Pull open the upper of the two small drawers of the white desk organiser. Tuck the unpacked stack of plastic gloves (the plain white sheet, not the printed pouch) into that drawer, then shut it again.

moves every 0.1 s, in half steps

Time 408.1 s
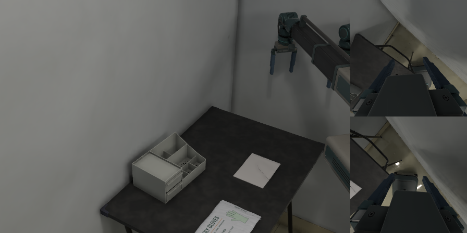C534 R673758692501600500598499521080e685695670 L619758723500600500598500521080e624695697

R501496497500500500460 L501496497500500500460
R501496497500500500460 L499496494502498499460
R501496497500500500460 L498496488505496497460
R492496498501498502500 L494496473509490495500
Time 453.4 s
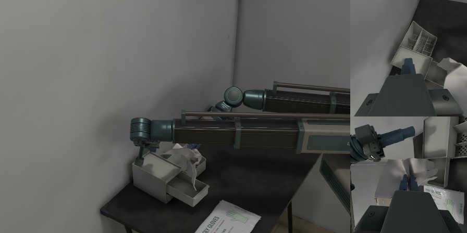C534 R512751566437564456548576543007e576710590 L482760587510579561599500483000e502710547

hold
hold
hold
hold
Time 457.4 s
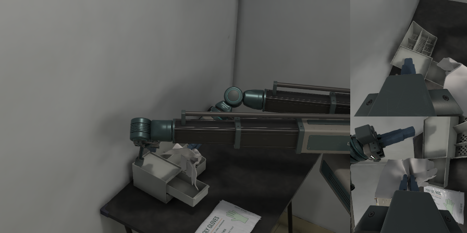C534 R512751566437564456548576543007e576710590 L482760587510579561599500483000e502710547

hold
R497496502
R491498505
R488504507505500497500
R489508509510498497500
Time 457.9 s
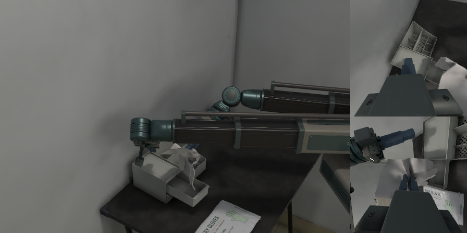C534 R510752567438566457549575544007e574710591 L482760587510579561599500483000e502710547

R491510505511498496500
R498508504510500497500
R500504500506500499500
hold
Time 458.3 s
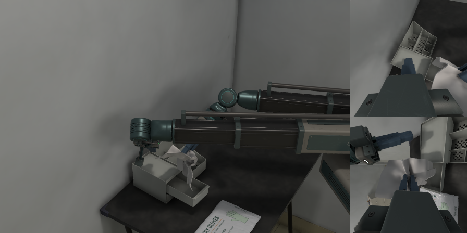C534 R508754568440570461550571550007e571710589 L482760587510579561599500483000e502710547

hold
hold
hold
hold
hold
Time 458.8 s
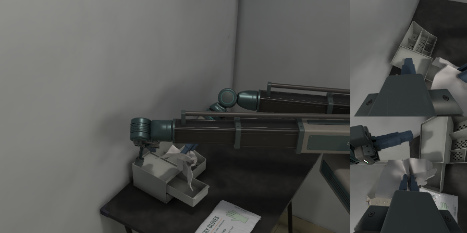C534 R508754568440570461550571550007e571710589 L482760587510579561599500483000e502710547

hold
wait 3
R503498501 L500498500
R503510501e497514499 L500508500e498514501
R503526501e497530499 L502524499e498530501
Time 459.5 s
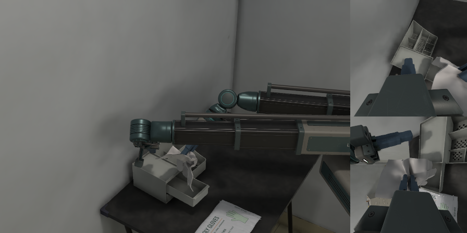C534 R508756568440570461550571550007e571711589 L482762587510579561599500483000e501711547

R502542499e495540499 L503540501e499540503
R502552499e491546496 L503552501e501546506
R502554499e491546496 L502554499e500546507
R502548499e495544499 L502548499e499544503
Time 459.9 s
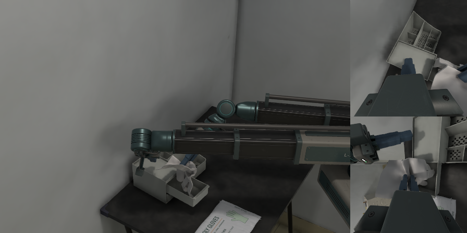C534 R508767568441571462551570550007e571721589 L482773587510580559599500483000e502721548

R502548499e496544498 L502548499e498544501
R503546501e497544499 L502546499e500544500
R502538499e501544502 L502538499e498544497
R502522499e504534502 L502522499e498534492
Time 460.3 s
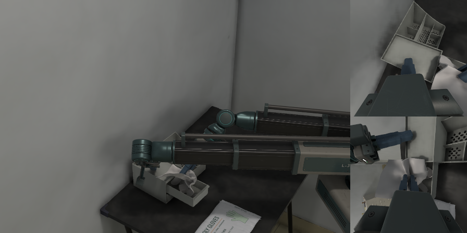C534 R508776568440570461550571550007e571731589 L482782587510579560599500483000e502731548

hold
R503496501
hold
hold
hold
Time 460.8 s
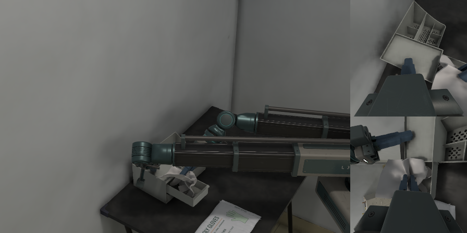C534 R508776568440570461550571550007e571732589 L482782587510578561599500483000e502732547

R506502499503500498500 L503498501498500501500
R511510499509500495500
R516520500515500489500 L502500499497500499500
R520530502518498483500 L502500499497500499500
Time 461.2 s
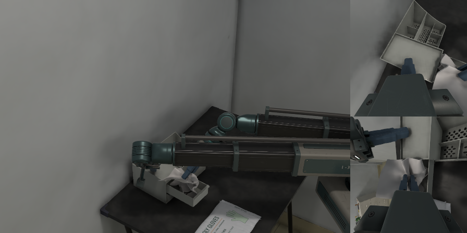C534 R511780568444576467554564555007e571732587 L482782587510579560599500483000e501732547

R519538505519496477500
R513540511522496474500
R505536513520496475500
R497528515517496477500
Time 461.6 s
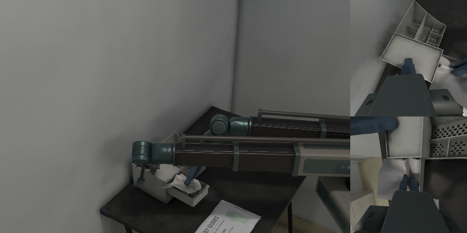C534 R513788570459588477561545565007e565732583 L482782587510579561599500483000e501732547

R488518516512496481500
R483510519509498488500
R483506519
R485504518502500496500
